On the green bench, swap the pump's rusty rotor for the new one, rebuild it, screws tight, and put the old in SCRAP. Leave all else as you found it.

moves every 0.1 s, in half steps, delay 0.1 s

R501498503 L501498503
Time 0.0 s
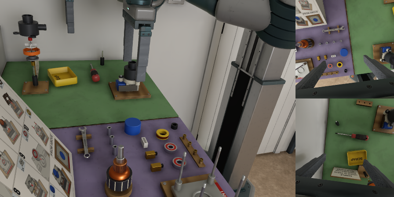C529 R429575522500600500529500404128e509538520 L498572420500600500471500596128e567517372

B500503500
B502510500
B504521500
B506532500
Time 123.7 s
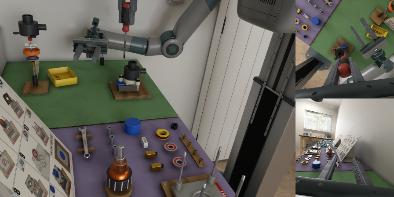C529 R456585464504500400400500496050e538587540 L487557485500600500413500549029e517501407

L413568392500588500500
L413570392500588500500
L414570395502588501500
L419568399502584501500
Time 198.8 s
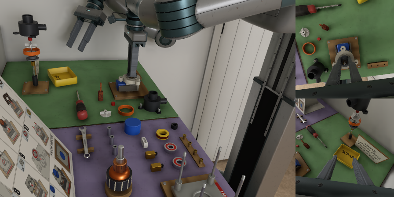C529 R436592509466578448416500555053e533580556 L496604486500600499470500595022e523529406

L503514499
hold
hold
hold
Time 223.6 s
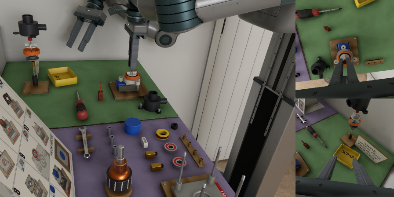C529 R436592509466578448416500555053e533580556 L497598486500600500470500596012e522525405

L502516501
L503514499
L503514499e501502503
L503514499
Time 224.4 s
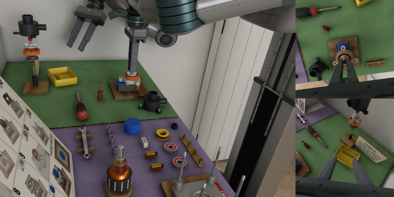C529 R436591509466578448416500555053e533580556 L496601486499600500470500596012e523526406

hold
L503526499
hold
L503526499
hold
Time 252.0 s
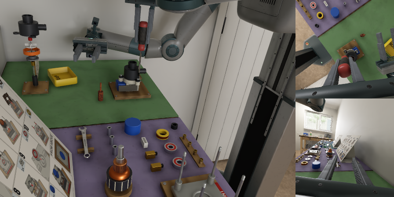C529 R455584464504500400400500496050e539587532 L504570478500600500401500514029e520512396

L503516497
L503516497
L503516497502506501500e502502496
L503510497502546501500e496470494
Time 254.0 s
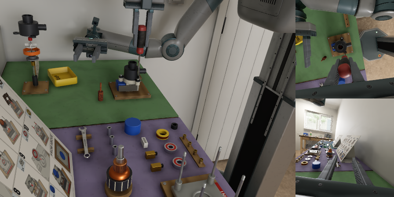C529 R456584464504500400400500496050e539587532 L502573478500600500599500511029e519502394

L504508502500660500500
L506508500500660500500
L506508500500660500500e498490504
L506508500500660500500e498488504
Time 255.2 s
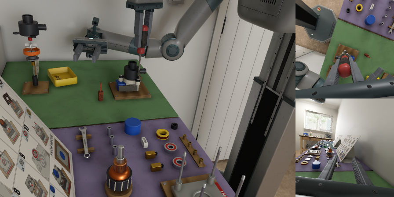C529 R456584464504500400400500496050e539587531 L503573478499600500423499436029e519497396

Le500502500
hold
hold
hold
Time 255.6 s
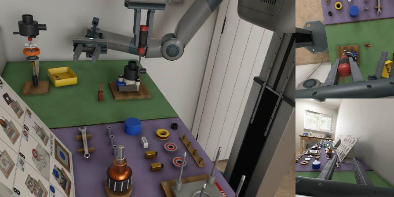C529 R456584464504500400400500496050e539587531 L503573478500600500406500467029e519496396

hold
L503498499
L503488499502492501500
L503486499502454501500
L501486498500408500500
L501490498500370500500
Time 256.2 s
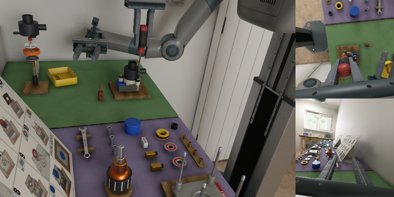C529 R455584464504500400400500496050e539587532 L503572478500600500407500463029e519495395

L501496498500352500500e500506500
L500498500499344502500
L501498498499342502500
L501498498500342500500
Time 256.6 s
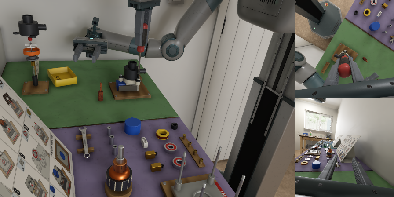C529 R456584464504500400400500496050e539587532 L503571478500600500456500410029e519496395

L502498496500342500500e501508498
L502498496500342500500
L502498496500342500500
L502498496500342500500e500504500
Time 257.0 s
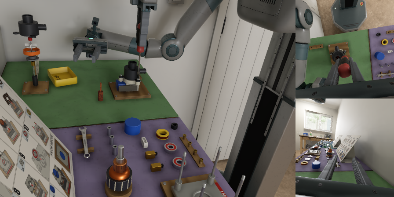C529 R455584464504500400400500496050e539587532 L503571478500600500538500408029e519497395

L503498497500342500500
L504498495500342500500
L504498495500342500500
L504498495500342500500
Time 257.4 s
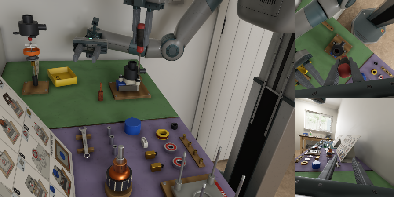C529 R455584464504500400400500496050e539587532 L502571478500600500595500468029e519498395

L505498498500342500500
L505498498500342500500e502510496
L505498498500342500500
L505498498500342500500
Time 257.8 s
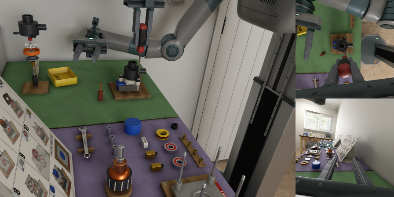C529 R455584464504500400400500496050e539587532 L503571477500600500587500550029e519500394

L507498499500342500500
L506498500500342500500
L506498500500340500500e501514503
L506500500500346500500
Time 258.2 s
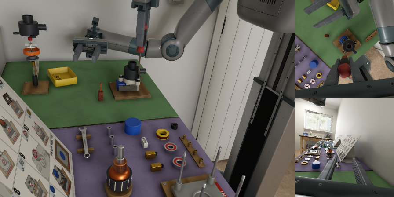C529 R455584464504500400400500496050e539587532 L503571477500600500520500598029e519502394

L504508500500384500500
L504516500500436500500
L503518499500512500500
L503512497500580500500
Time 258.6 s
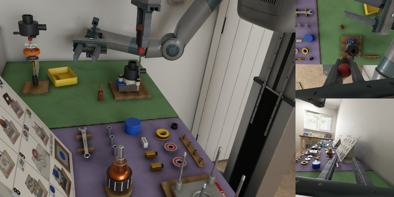C529 R455584464504500400400500496050e539587532 L503572477500600500453500588029e520504394

L503510497501626498500e500492496
L502508496501650498500e498486499
L501508498499656497500
L501510498499660497500
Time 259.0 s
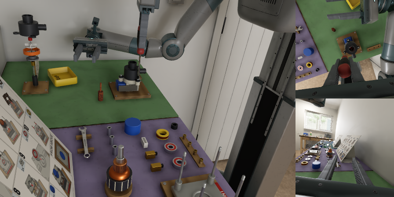C529 R456584463504500400400500496050e539587531 L503573477500600500501500600029e519503394

L501508498500660500500
L503508499500662500500
L503508499500660500500e499492502
L503508499500660500500e498490504
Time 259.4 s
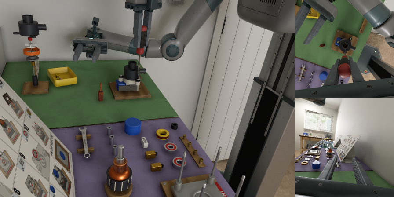C529 R456584464504500400400500496050e539587532 L503573477500600500576500565029e519501394

L503508499498660499500e498488504
L502508501498662499500e498492504
L504508502498662499500e499496508
L504508500500662500500e499496502
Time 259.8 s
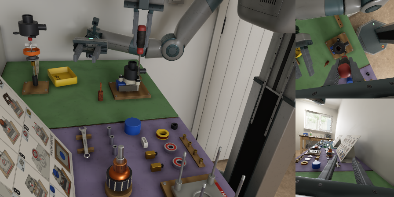C529 R456584464504500400400500496050e539587532 L503573478500600500599500486029e519498395

L504508500500660500500
L505508498500660500500
L505508498500660500500
L505508498500660500500
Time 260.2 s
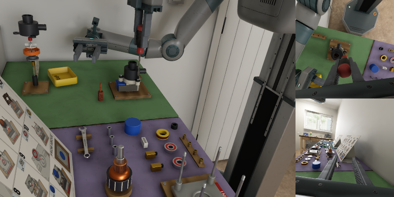C529 R456584464504500400400500496050e539588532 L503573478500600500554500416029e519497395

L505508498500660500500e500496500
L505508498500660500500e500496500
L505508498500662500500e500496500
L505508498500662500500e500498500
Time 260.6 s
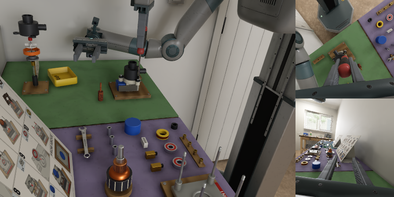C529 R456584464504500400400500496050e539587532 L503573478500600500473500404029e519496395

L503508497500658500500
L503508497500622500500
L503508497500576500500
hold
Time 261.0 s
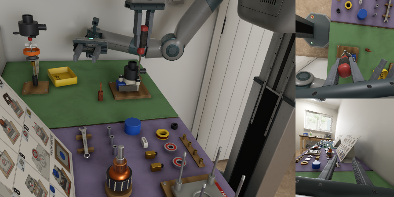C529 R456584464504500400400500496050e539587531 L503573478500600500411500454029e519494395

hold
L503508499
hold
hold
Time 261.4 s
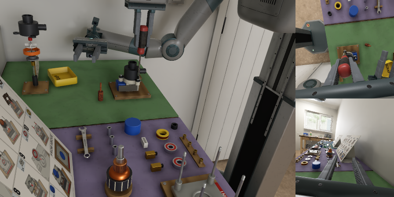C529 R456584464504500400400500496050e539587531 L503573478500600500405500468029e519494395

L503500499
L502490496501498498500
L501486498502464501500
L501486498502416501500
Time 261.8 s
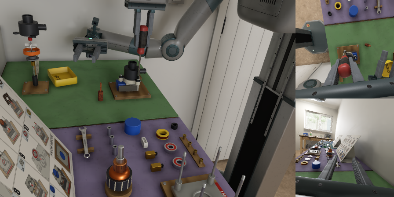C529 R455584464504500400400500496050e539587532 L503573478500600500406500467029e519494396

L503490499500376500500e500498500
L503494499500354500500e500502500
L501498498500346500500
L501498498500342500500
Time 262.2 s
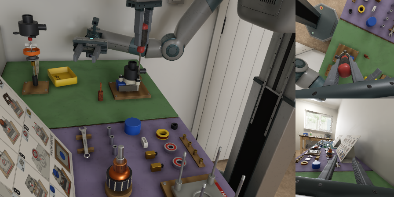C529 R456584464504500400400500496050e539587532 L503571478500600500443500418029e519494395

L499498497500342500500e500504500
L502498496500342500500
L502498496500342500500
L503498497500342500500
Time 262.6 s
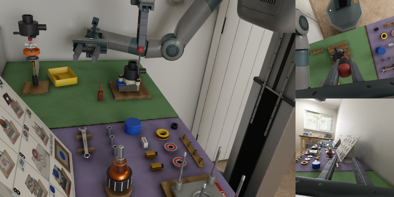C529 R455584464504500400400500496050e539587532 L503572478500600500524500403029e519495395

L503498497500342500500e500504500
L503498497498342499500
L503498497498342499500
L503498497500342500500
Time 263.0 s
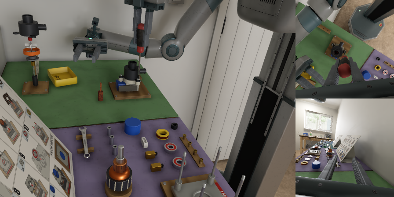C529 R456584464504500400400500496050e539587532 L503572477500600500589500454029e519495395

L503498497500340500500e501510498
L504498495500340500500
L506498496500342500500
L505498498500342500500e501508498
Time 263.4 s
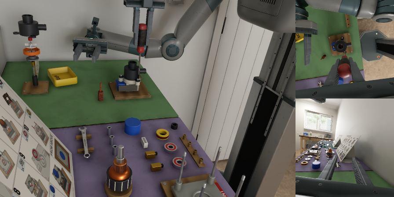C529 R455584464504500400400500496050e539587532 L503572477501600500593499537029e519496395

L504498500500342500500
L504498500500342500500
L504498500500342500500e501508498
L506498500500342500500
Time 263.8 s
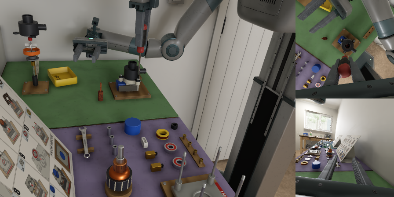C529 R455584464504500400400500496050e539587532 L503572477500600500534500594029e519498394

L506498500500342500500
L504506500500376500500
L504516500500424500500
L503518499500498500500e501508498
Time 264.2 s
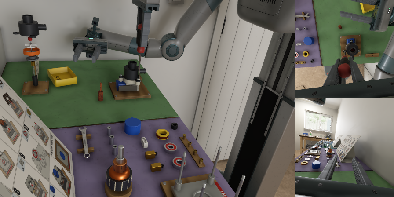C529 R456584464504500400400500496050e539587532 L503572477500600500458500591029e519499394

L503514497500568500500
L503512497500618500500
L502510496500646500500
L501510498501656498500
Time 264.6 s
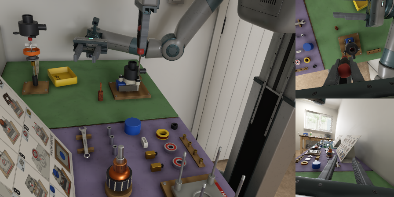C529 R456584464504500400400500496050e539587531 L503573477500600500487500599029e519499394

L501510498501660498500e500498500
L501510498501660498500e499494502
L503510499500660500500e499492502
L503510499500660500500
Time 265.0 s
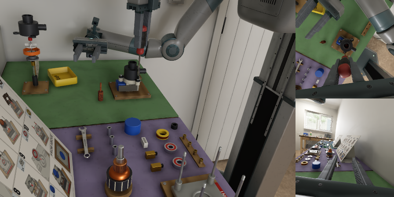C529 R456584464504500400400500496050e538587532 L503573477500600500566500576029e519498394

L503510499500660500500
L503510499500660500500
L503510499500660500500
L504510502500660500500e499500508
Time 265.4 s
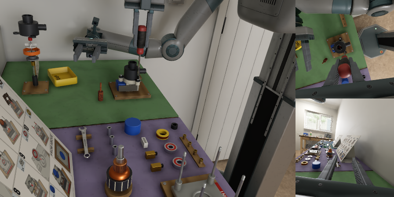C529 R456584464504500400400500496050e538587532 L503573477500600500600500501029e519496395

L504510502498662499500e499498508
Re498498499 L504510500498662499500e500494506
L504510500500662500500e499496502
L505510498500660500500
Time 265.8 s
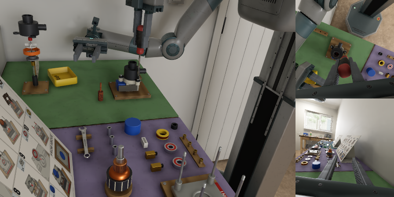C529 R456584464504500400400500496050e539586531 L503573478500600500566500425029e519495396

L505510498500660500500
L505510498500660500500
L505510498500660500500
L505510498500660500500e500500500
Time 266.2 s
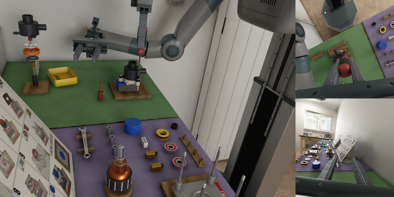C529 R456584464504500400400500496050e538588532 L503573478499600500487500401029e519494396

L503510497500660500500
L503510497500660500500
L503510497500632500500
L503510497500586500500
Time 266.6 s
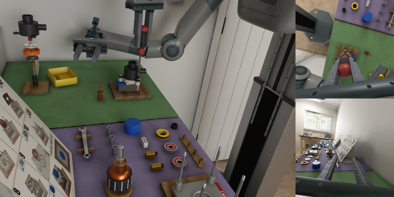C529 R456584464504500400400500496050e538587532 L503573478500600500417500444029e519493396

hold
hold
hold
hold
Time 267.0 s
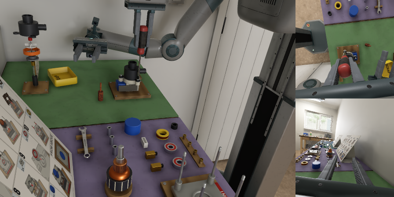C529 R456584464504500400400500496050e538587532 L503573478500600500405500467029e519493396

L503508497
L503498499
L503488499500494500500
L501486498500454500500
L501486498500408500500e500494500
L501492498500368500500e500496500
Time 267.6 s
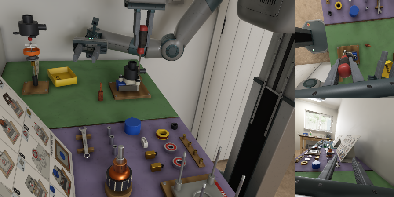C529 R455584464504500400400500496050e539587532 L503573478500600500407500463029e519493396

L501496498500350500500e500498500
L501498498500344500500
L501498498499342502500
L502498496499342502500
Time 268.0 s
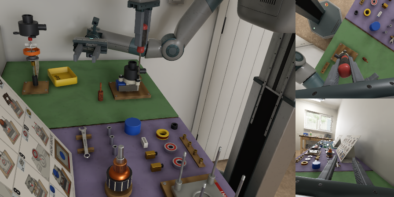C529 R456584464504500400400500496050e539587532 L503572478500600500456500410029e519492396

L502498496499342502500e499502497
L502498496500342500500
L502498496500342500500
L502498496500342500500
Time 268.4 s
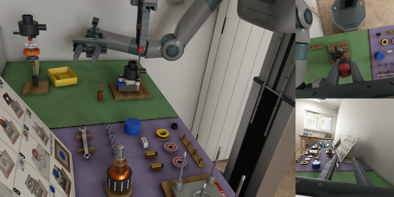C529 R455584464504500400400500496050e539587532 L503572478500600500538500408029e519492396

L503498497500342500500e500504500
L504498495500342500500
L506498496500342500500
L506498496500342500500e500500496
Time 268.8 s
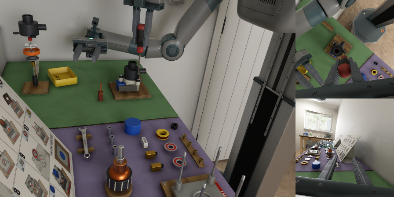C529 R455584464504500400400500496050e539587532 L502572477500600500595500468029e519493395

L505498498500342500500
L505498498500342500500
L504498500500342500500
L506498500500342500500
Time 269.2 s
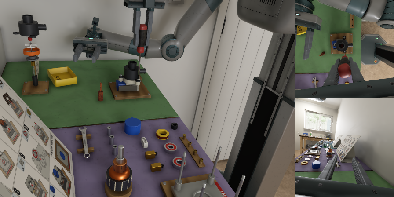C529 R456584464504500400400500496050e539588532 L503572477500600500587500550029e519493395

L506498500500342500500e500502500
L506498500500342500500
L504496500500342500500
L504498500500346500500
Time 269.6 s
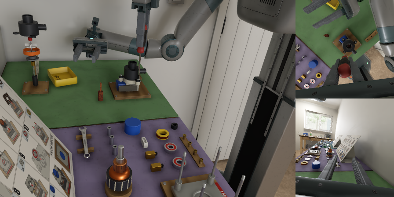C529 R455584464504500400400500496050e539587532 L503572477500600500519500598029e519494395

L504508500500384500500
L504518500500436500500
L503518499500512500500
L503512497500580500500e500502500
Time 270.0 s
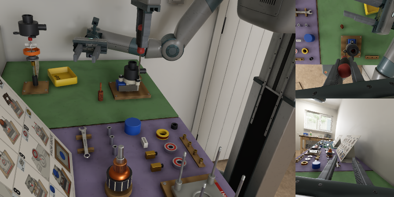C529 R455584464504500400400500496050e539587532 L503573477500600500453500588029e519495395

L503512497500626500500e500500500
L502510496501648498500e500498500
L502510496501656498500
L501510498501660498500
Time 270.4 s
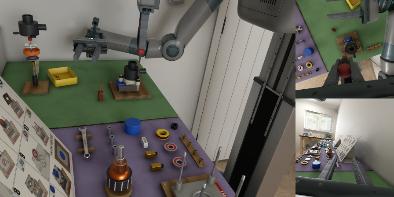C529 R456584464504500400400500496050e539587532 L503573477500600500501500600029e519494395

L501510498500660500500
L503510499500662500500
L503510499500660500500e500502500
L503510499500660500500e499498502
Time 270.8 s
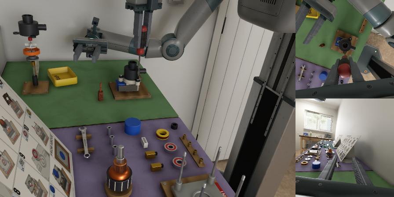C529 R456584464504500400400500496050e539587532 L503573477500600500576500565029e519494395

L503510499501660498500e499496502
L502510501499662497500
L502510501498662499500
L504510500500662500500
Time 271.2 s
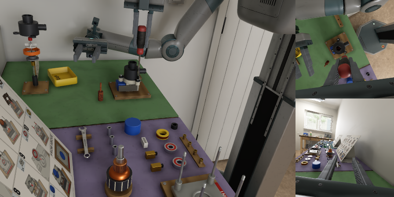C529 R456584464504500400400500496050e539588532 L503573477500600500599500486029e519493395

L504510500500660500500
L505510498500660500500e501506498
L505510498500660500500e500500500
L505510498500660500500
